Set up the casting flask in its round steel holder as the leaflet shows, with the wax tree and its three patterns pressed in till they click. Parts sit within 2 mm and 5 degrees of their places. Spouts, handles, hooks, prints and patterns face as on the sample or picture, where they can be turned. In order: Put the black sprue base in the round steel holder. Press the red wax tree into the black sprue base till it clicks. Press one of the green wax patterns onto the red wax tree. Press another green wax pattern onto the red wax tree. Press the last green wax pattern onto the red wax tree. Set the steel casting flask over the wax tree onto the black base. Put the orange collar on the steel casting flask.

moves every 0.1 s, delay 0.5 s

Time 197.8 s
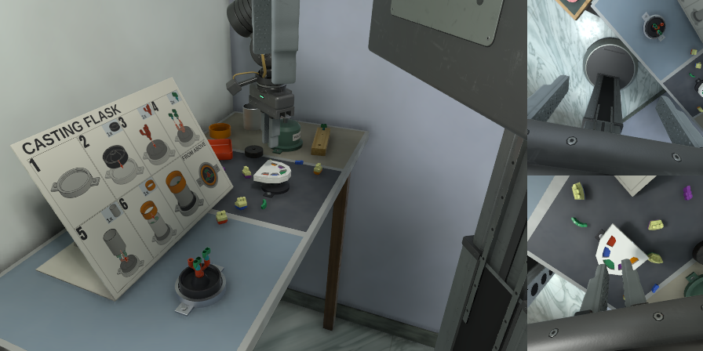C529 R504602471498600502448497585018e513501522 L502529355500600500483500599110e496436297

R527505551499511500500
R528506551500511500500
R528507550500511500500
R528508550500510500500e528498495
R529510550500511500500
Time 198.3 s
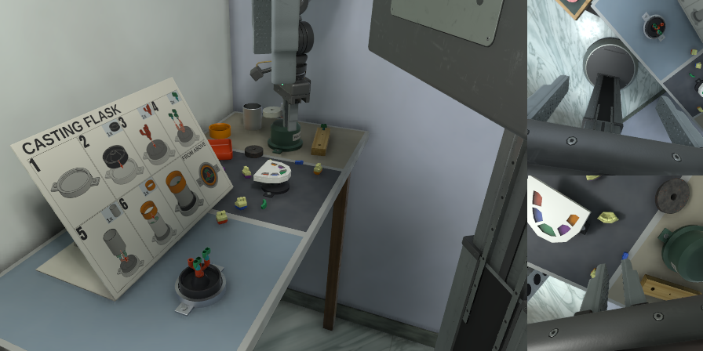C529 R516603498499600502466497594018e550494531 L502529355500600500483500599110e496436297

R529512548500511500500
R529515547500510500500
R527518544500509500500
R520520532500507500500e501517499
R512519519500504500500e502520499
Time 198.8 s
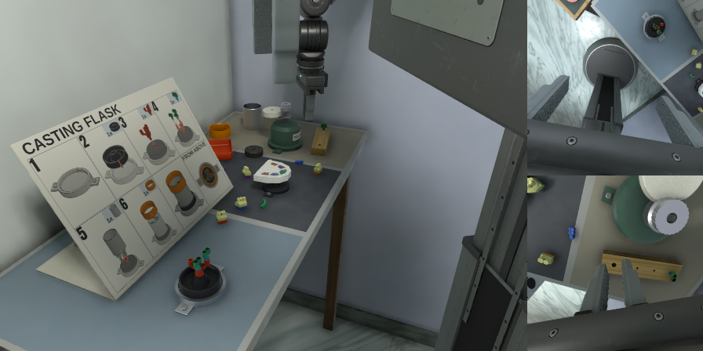C529 R530607525500600501484499599018e570489529 L502529355500600500483500599110e496436297

R505512508e499513500
hold
hold
hold
hold
